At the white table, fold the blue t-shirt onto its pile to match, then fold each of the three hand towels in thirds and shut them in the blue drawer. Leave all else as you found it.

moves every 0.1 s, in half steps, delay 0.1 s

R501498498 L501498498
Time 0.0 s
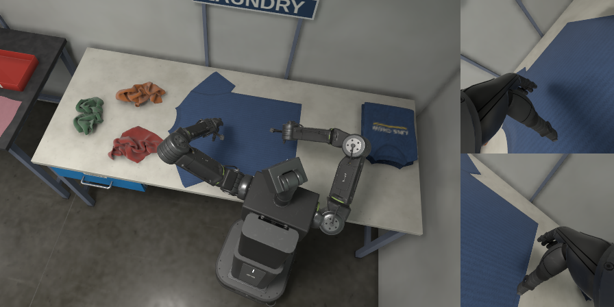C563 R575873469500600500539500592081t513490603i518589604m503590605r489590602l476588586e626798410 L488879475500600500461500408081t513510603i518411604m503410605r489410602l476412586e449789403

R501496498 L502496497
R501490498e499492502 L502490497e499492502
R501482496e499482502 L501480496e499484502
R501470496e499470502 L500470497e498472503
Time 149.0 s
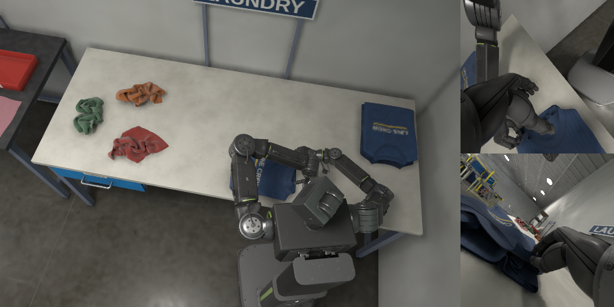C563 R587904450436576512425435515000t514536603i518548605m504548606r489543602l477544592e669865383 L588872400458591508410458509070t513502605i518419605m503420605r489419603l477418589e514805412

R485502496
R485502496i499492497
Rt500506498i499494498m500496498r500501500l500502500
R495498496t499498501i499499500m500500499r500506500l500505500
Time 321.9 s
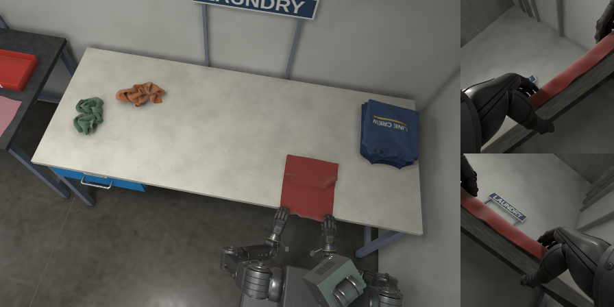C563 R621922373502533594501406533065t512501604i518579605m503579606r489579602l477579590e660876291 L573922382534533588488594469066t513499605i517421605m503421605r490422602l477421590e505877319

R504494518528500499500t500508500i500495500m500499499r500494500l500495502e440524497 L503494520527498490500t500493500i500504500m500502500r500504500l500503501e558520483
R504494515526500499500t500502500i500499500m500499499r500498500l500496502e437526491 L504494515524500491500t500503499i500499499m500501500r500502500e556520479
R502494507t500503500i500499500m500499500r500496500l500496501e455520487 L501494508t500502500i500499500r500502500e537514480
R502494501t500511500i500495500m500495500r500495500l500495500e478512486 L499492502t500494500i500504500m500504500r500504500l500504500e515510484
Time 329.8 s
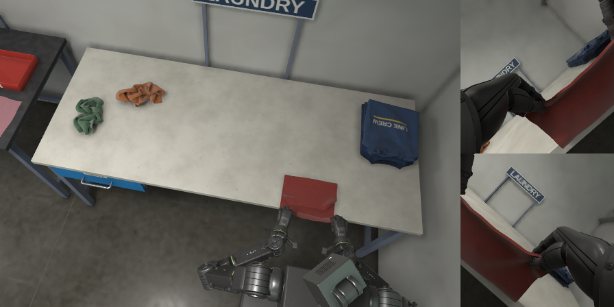C563 R620885365501577564501436577000t512532605i518541605m502540606r489538602l477540592e674871266 L571884375522576560473564428000t513467606i519456606m502459606r490462602l477460592e484872302

R501492506494500501500
hold
L500498497
hold
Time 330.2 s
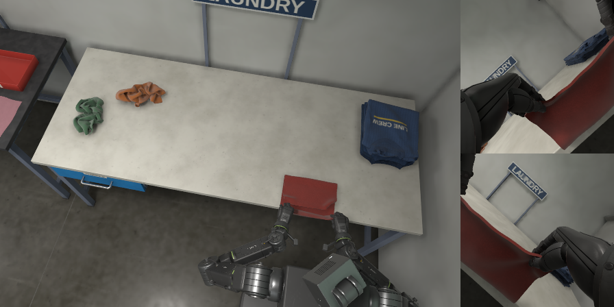C563 R620883367501579561501439579000t512532605i518541605m502540606r489538602l477540592e675870270 L571883376522579558472562427000t513467606i519456606m502459606r490462602l477460592e484872307

hold
hold
hold
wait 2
R504500521488500499500 L503498522489500504500
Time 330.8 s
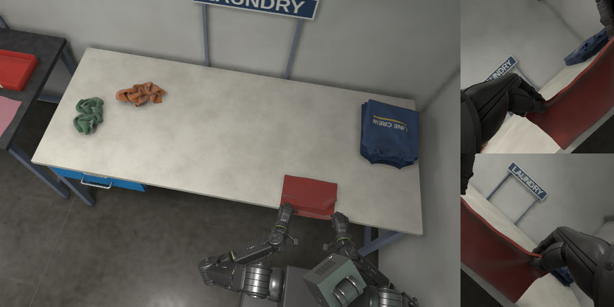C563 R620883367501579561501439579000t512532605i518541605m502540606r489538602l477540592e675870270 L571883376522579558472562427000t513467606i519456606m502459606r490462602l477460592e484872307

R509500544477500500500 L508498546478500509500
R513500567467500500500 L514498565469500512500
R515500574464500501500 L515500574465500514500
R514498575462500501500 L517498575465500514500
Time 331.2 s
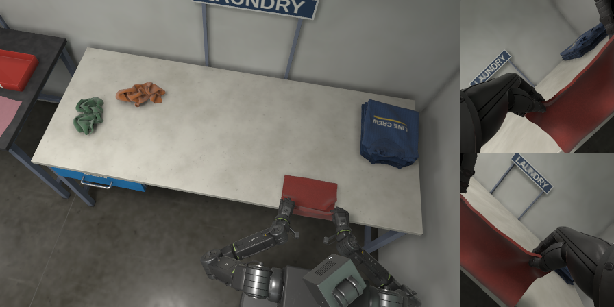C563 R621884374501586552502448586000t512532605i518541605m502540606r489538602l477540592e675870277 L573884383518585549469552420000t513467606i519457606m502459606r490462602l477460592e487871313

R513498572462500501500e499472599 L516498572465500514500
R513506570460498500500 L516506569464500515500
R513518570460498500500 L516518569462500514500e550470580
R513528570459500502500 L516528569461500516500
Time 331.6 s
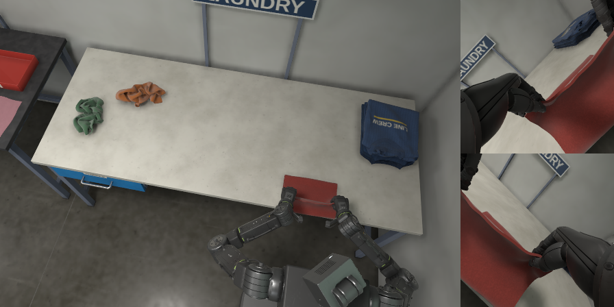C563 R623885385501595532502468595000t512532605i518541605m502540606r489538602l477540592e674866293 L575885394511595531466533412000t513467606i519457606m502459606r490462602l477460592e494868327

R513532570459500502500 L516532569461500516500
R513534570459500502500 L513534570461500516500
R513534567459500502500 L514534568462500514500
R511534556462500501500 L513534557465500514500
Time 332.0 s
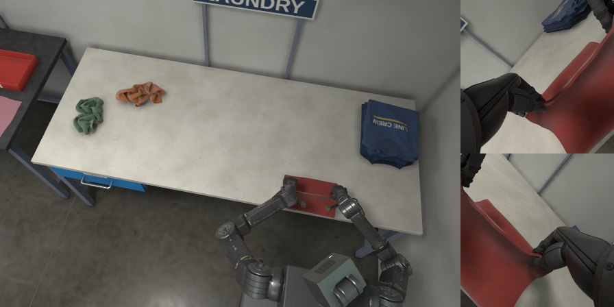C563 R625891396500600510501490600000t512532605i518541605m502539606r489538602l477540592e670862306 L577891405503600509464509407000t513467606i519457606m502459606r490462602l477460592e503863338

R509534544464500501500 L511534546469500512500
R506534535467500500500 L508534536472500511500
R506534532470500500500 L507534530472500511500
R504536531470500500500 L506536529472500511500
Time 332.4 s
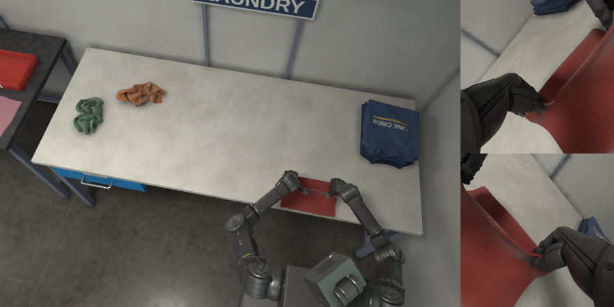C563 R627897403500599489501511599000t512532605i518541605m502539606r489538602l477540592e663858317 L579897413497599490464490407000t513467606i519457606m502459606r490462602l477460592e513859346

R506536532470500500500 L507536530472500511500
R506536532470500500500 L507538530473500512500e572456537
R506534529472500501500e442454561 L507534528473500512500e574446538
R503524520480500500500 L503522520
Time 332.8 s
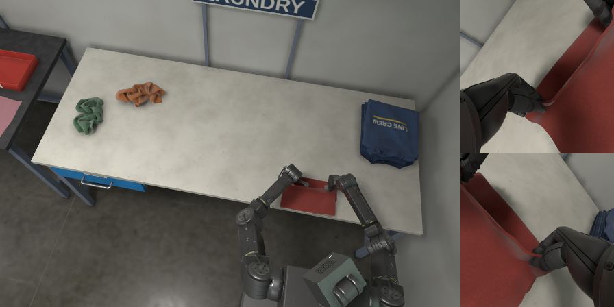C563 R628903408499596472501528596000t512532605i518541605m502539606r489538602l477540592e655854326 L580903417490596474465472410000t513467606i519457606m502459606r490462602l477460592e523854351

hold
hold
hold
L500498497500500500500
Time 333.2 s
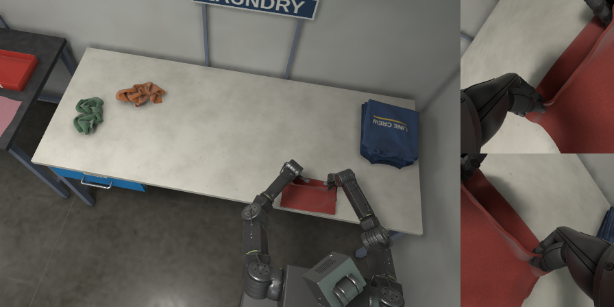C563 R628906410499594465501535594000t512532605i518541605m502539606r489538602l477540592e650849331 L580905419488594468466466412000t513467606i519457606m502459606r490462602l477460592e529849354

hold
hold
hold
R499498504t504528486i498485493m502493495r500502500l500501500 L501498506t504466484i497517491m502508495r499499500l500499500
R502498511t502519492i499492496m502497497r500503500l500503500 L503498512t502477491i498512495m502505497l500498500
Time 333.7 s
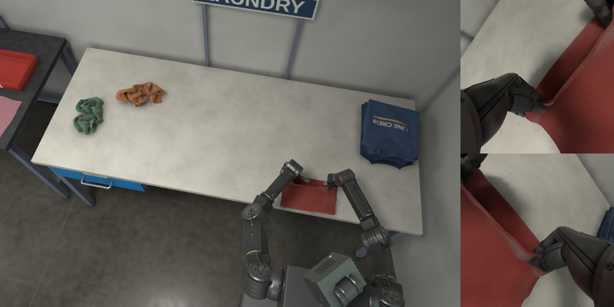C563 R628906410499594466501534594000t512532605i518541605m502539606r489538602l477540592e650849331 L580905419488594468466466412000t513467606i519457606m502459606r490462602l477460592e529849354

R502496521t501502498i500506500m501506499r500509500l500510500 L506498519t501496497i499498499m501496498r500494500l501494500
R500496523t500502500i500502500m501504500r500505500l499506500 L507496520t500497498i498500500m500499499r500496500l499496500
R500494520t500495500i499507499m501508499r500507500l500508500 L507494518t499502498i497496499m500494499r500491500l500493500
R501492516t500496500i499504499l500503500 L505492514t499500498i498499498m500496500r500496500l500496500
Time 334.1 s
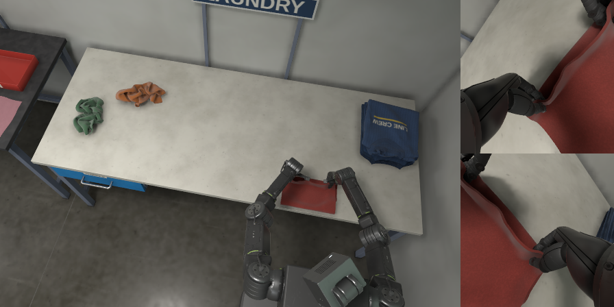C563 R628906414499594465501535594000t513533604i518546606m503545606r489545602l476548592e646846334 L581905423488594468466466412000t513468605i518454606m503456605r489457602l477455592e534846356

R502492511t500491500i499509499m501510500r500508500l501506500 L504492511t499506498i498494498m500491500r500492500l500493500
R502488511t500497500i500503500m500503500r500504500l500503500 L504488511t500504499i499495499m500496500r500497500l500496500
R502480511t500494500i500506500m500505500r500507500l500507500 L504482511t500508500i500492500m500494500r500493500l500492500
R500470510503500500500t500497500i500502501m500502500r500504500l500505500 L503470510503500500500t500505501i501495501
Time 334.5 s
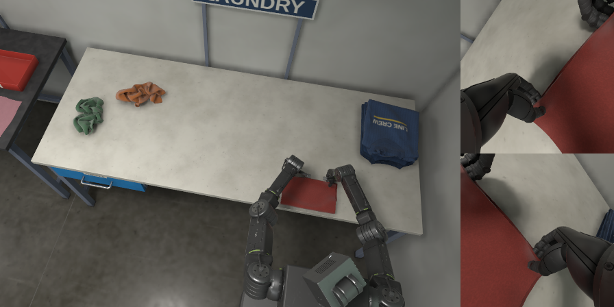C563 R628905416499594466501534594015t513526604i517553605m503553605r489552602l477553592e644844336 L582904425488594468466466412010t512472603i517449604m503449605r489450602l477449592e537844356

R500454497513500500500t500492500i500508500m500508500r500509500l500508500 L496452499511500496500t500509501i501492501m500491500r500491500l500492500
R500440480523500500500t500498500i500502500m500502500r500503500l500502500e582520464 L486440482520500493500t500504501i501497501m500496501r500496500l500496500e407520501
R499432462531500498500t500494500i500506500m500506500r500506500l500506500e605528446 L479432464528500489500t500507500i500493500m500493500r500492500l500492500e378528493
R497426450533500500500t500490500i500509500m500510500r500510500l500510500 L476426455532500487500t500510500i500490500m500490500r500489500l500489500
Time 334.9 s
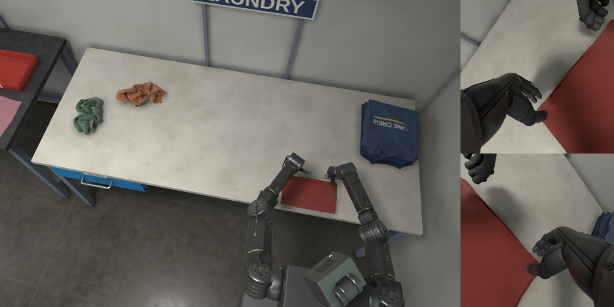C563 R629899417500596471502529596026t512521604i518559605m503559605r489559602l477560592e648844335 L582899426489596473466471411026t512480604i518441605m503441605r489442602l477440592e533844357

R494418441533498500500t500490500i500509500e597510443 L476418445531502486500e384510485
R495408436532498501500i500506500e600484450 L477408440527502488500e388482493
R496400432529496502500e602456457 L475400436526504489500e390452500
R495396429526496502500e600432463 L475398434523504490500e396438502
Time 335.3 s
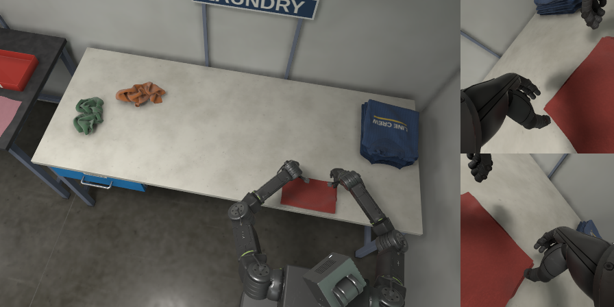C563 R628886410501599489501511599044t512511604i518568605m503568605r489569602l477570592e665846326 L578886420496599490464490407044t512489604i518432605m503432605r489431602l477430592e512846355

R495396426524494501500e589426464 L474396431523506490500e404428501
R495400429523496502500e574432465 L476400432521504488500e417430498
R496426445516496502500e550452473 L481426448516504492500e441446496
R498458466509498502500e526472485 L488456469
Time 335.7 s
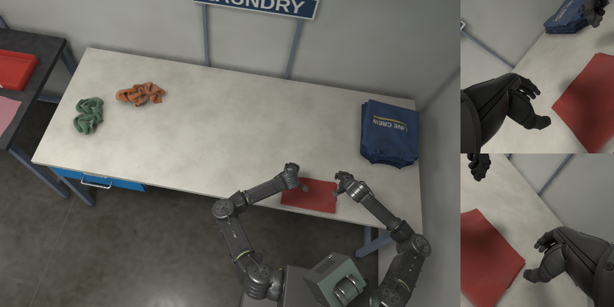C563 R628870400500600505499495600046t512510604i518569605m503569605r489569602l477570592e680836320 L575870410501600505462505408045t512490604i518432605m503431605r489431602l477429592e496836355

hold
R501496496
hold
hold
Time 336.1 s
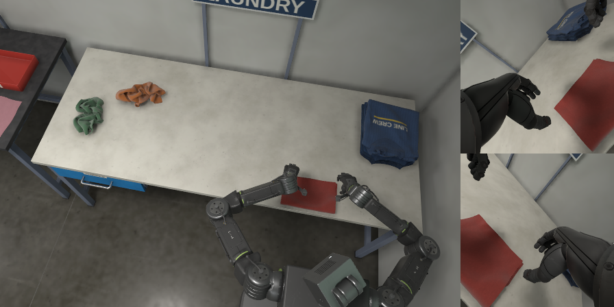C563 R628865396500600509498491600046t512510604i518569605m503569605r489569602l477570592e684833318 L574864407503600509461509408045t512490604i518432605m503431605r489431602l477429592e492832354

hold
hold
R500498497 L500498497
R500498497
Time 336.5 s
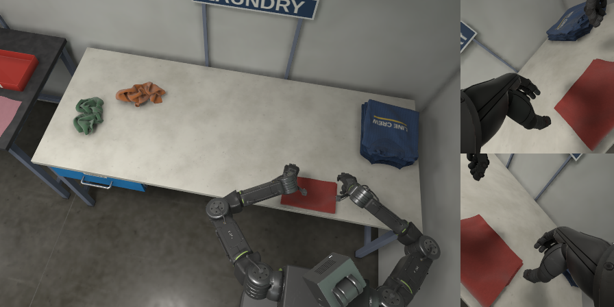C563 R628864396500600509498491600046t512510604i518569605m503569605r489569602l477570592e684832318 L573864407503600508461509408045t512490604i518432605m503431605r489431602l477429592e492832354

L500498497
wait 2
B501501500
B502504501
R498498499 B505508502
B508514504
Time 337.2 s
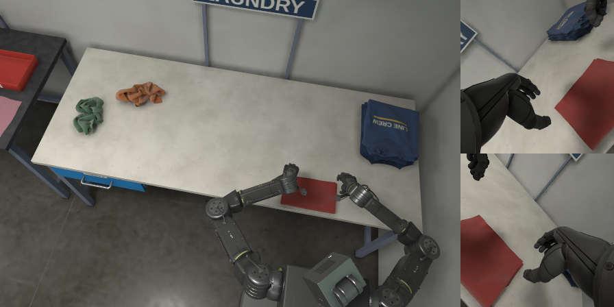C563 R627864397499600509498491600046t512510604i518569605m503569605r489569602l477570592e683832318 L573864407503600508461509408045t512490604i518432605m503431605r489431602l477429592e492832355

B511519505
B514524506
B517528507
B520533509
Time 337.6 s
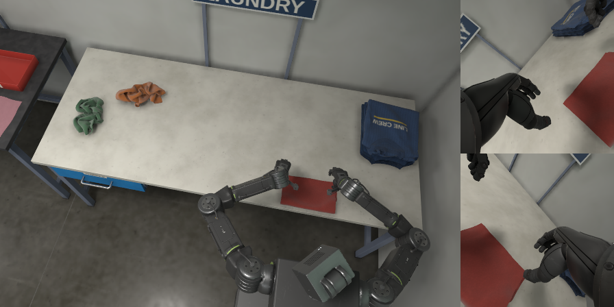C563 R617864404499600509496491600046t512510604i518569605m503569605r489569602l477570592e676832325 L563864414503600508463509408045t512490604i518432605m503431605r489431602l477429592e484832359

B522537510
B525541511
B527545511
B529549512
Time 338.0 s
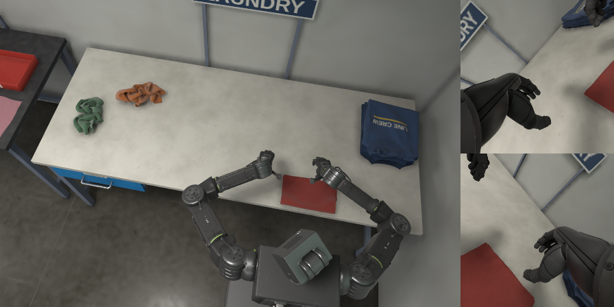C563 R597864420499600509493491599046t512510604i518569605m503569605r489569602l477570592e656832344 L542864427503600508466509406045t512490604i518432605m503431605r489431602l477429592e463832371

B530553514
B532556515
B534558515
B536560515
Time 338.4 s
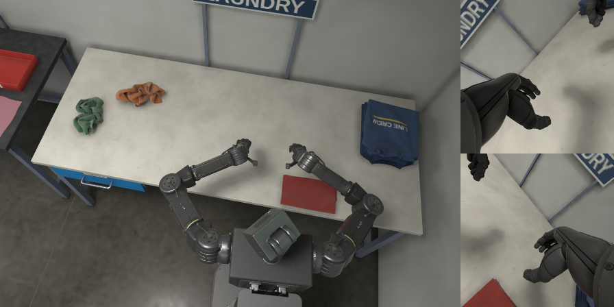C563 R573864435499600509490491599046t512510604i518569605m503569605r489569602l477570592e639832359 L519864441502600509469509405045t512490604i518432605m503431605r489431602l477429592e445832380

B537562516
B538564517
B538566517
B539567517
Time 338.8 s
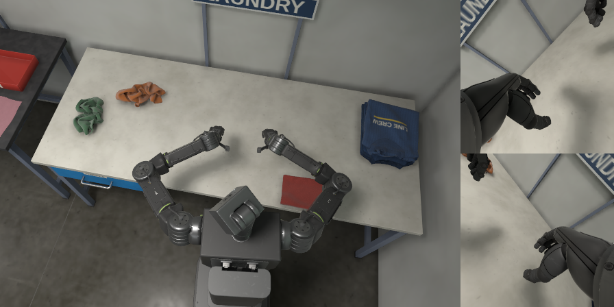C563 R542864455498600508485491598046t512510604i518569605m503569605r489569602l477570592e612832382 L487864458502600509474509404045t512490604i518432605m503431605r489431602l477429592e417832394

B539567517
B539567518
B539567517
B539566517
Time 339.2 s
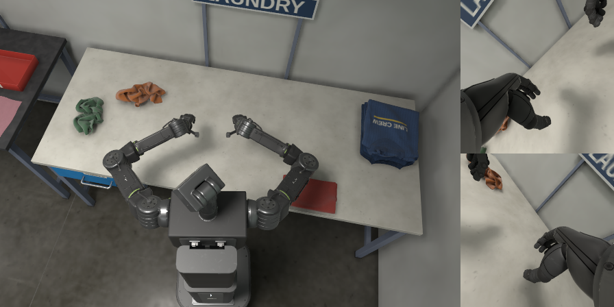C563 R508864474498600508480491598046t512510604i518569605m503569605r489569602l477570592e581832404 L453864474502600509479509403045t512490604i518432605m503431605r489431602l477429592e386832407

B538565517
B537564517
B536562516
B535560515
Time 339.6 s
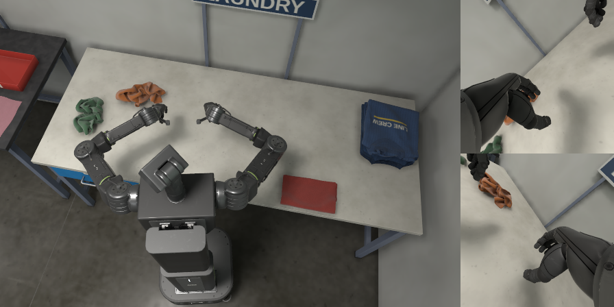C563 R473864491498600508475491597046t512510604i518569605m503569605r489569602l477570592e550832425 L418864489501600509483509402045t512490604i518432605m503431605r489431602l477429592e355832418

B534557515
B532555514
B530551513
B528548512
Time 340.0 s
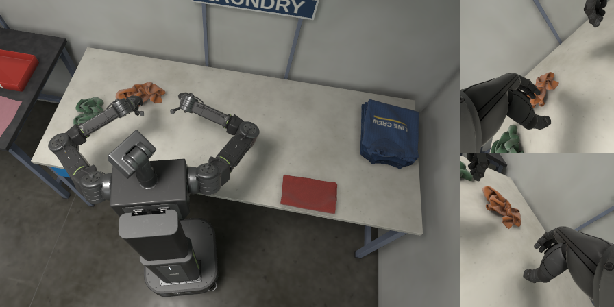C563 R443864504497600508471491595046t512510604i518569605m503569605r489569602l477570592e522832442 L388864500501600509487509401045t512490604i518432605m503431605r489431602l477429592e327832426

B527544512
B524541511
B521536509
L502498497 B519531508
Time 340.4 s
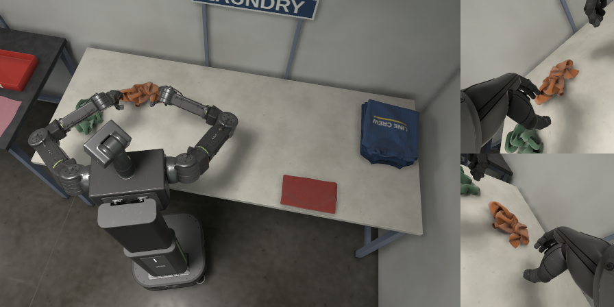C563 R419864514497600508468491594046t512510604i518569605m503569605r489569602l477570592e499832455 L364864507501600509491509401045t512490604i518432605m503431605r489431602l477429592e305832432

B516527507
B513523506
B510518504
B508512503
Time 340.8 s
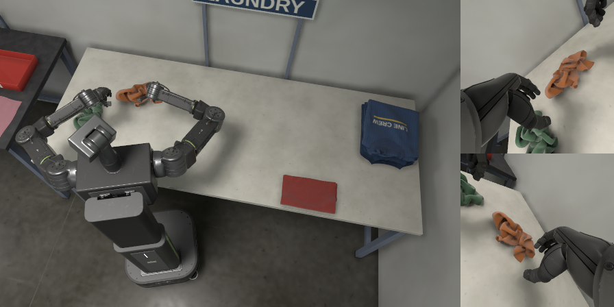C563 R405864519497600508466491594046t512510604i518569605m503569605r489569602l477570592e485832462 L350864511501600509493509401045t512490604i518432605m503431605r489431602l477429592e291832435

B505507502
hold
hold
hold
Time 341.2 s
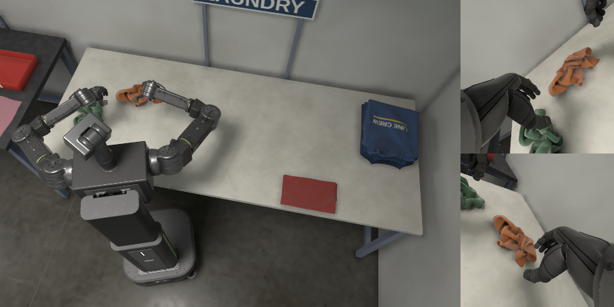C563 R401864520497600508466491594046t512510604i518569605m503569605r489569602l477570592e480832464 L347864512501600509493509401045t512490604i518432605m503431605r489431602l477429592e287832436

hold
hold
R499518524508488503500t500499500i500501500m500501500r500501500l500501500
R501538548514476508500t500497500i500502500m500502500r500502500l500503500
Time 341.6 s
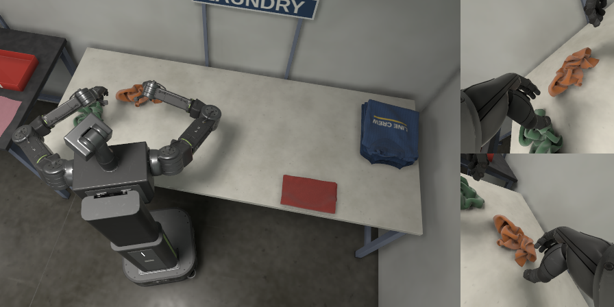C563 R402864520497600508466491594046t512510604i518569605m503569605r489569602l477570592e480832464 L347864512500600509493509401045t512490604i518432605m503431605r489431602l477429592e287832436

R503554570520468513500
R503560577524464515500i500502500m500502500r500502500
R503562580524462515500t500498500i500502500r500502500l501501500
R501562578524462515500t500498500i500503500m500502500r500503500l500502500
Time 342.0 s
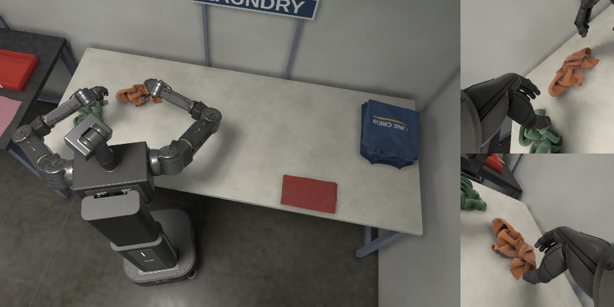C563 R401873531489598516451480585051t512508604i518571605m503571605r489571602l476573592e481835462 L347864512500600509493509401045t512490604i518432605m503431605r489431602l477429592e287832436

R501564578525462514500i500502500r500502500
R501564576525464516500t500498500i500502500m500503500r500502500l500502499
R503562562525468516500t500498500r500502500
R504560548522474517500t500497500i500502500m500502500r500502500l500503499
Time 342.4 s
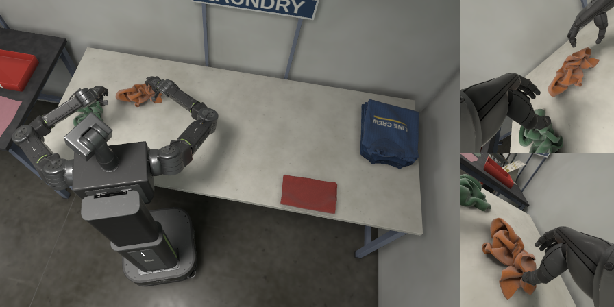C563 R400883543476594523436467570056t512505604i518574605m503574605r489574602l477574592e477838463 L347864512500600509493509401045t512490604i518432605m503431605r489431602l477429592e287832436

R505558534521480516500i500502500m500502500r500502500l500504499
R502560524518480516500t500498500i500502500m500502500r500502500
R501564518517480518500t500497500i500503500m500503500r500502500l500503499
R500566513515480516500t500498500i500502500r500502500
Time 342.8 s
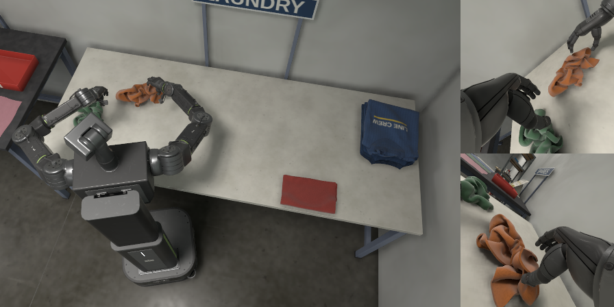C563 R400892550465589528431455557061t512503604i518576605m503576605r489577602l477578591e470844463 L347864512500600509493509401045t512490604i518432605m503431605r489431602l477429592e287832436

R498558506512486514500
R497548500
R498536496
R501532496
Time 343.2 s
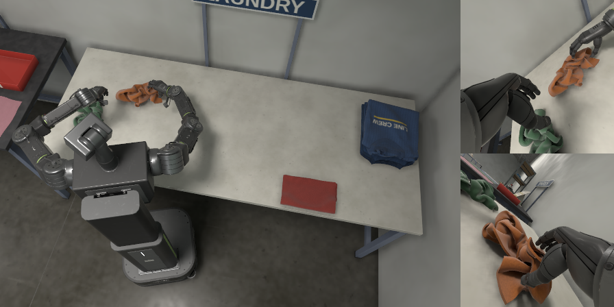C563 R400901551456585530431447549064t512501605i518577605m503578605r489578602l477579590e458854461 L347864512500600509493509401045t512490604i518432605m503431605r489431602l477429592e287832436

R500528497501500498500
R501528498
R500518497
R501510496
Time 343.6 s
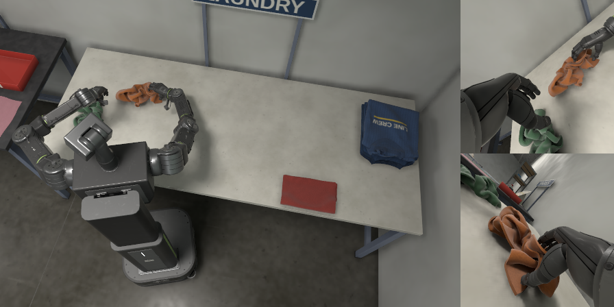C563 R400906551456585530431447549064t512501605i518578605m503578605r489578602l477579590e453855462 L347864512500600509493509401045t512490604i518432605m503431605r489431602l477429592e287832436

hold
hold
Rt501498500
Rt501497500
R504502495498500499500i500499500m500499500r500499500l500499500
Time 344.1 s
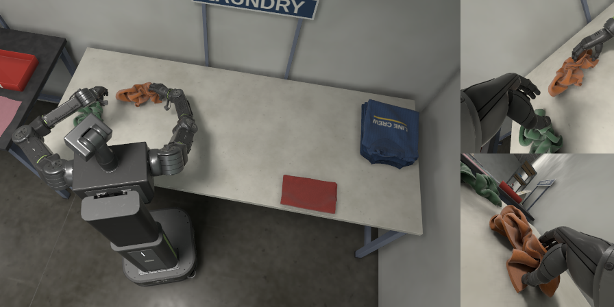C563 R400907551457585530430447549062t512503605i518578605m503578605r489578602l477579590e451854462 L347864512500600509493509401045t512490604i518432605m503431605r489431602l477429592e287832436

R513504490498500496500
R519506484495500494500t501502500i500498500r500495500l500496501
R524506481494500491500t501507500i500495500m500497500r500494500l500496501
R527504480493500490500t501513499i500491500m500495500r500494500l500496501
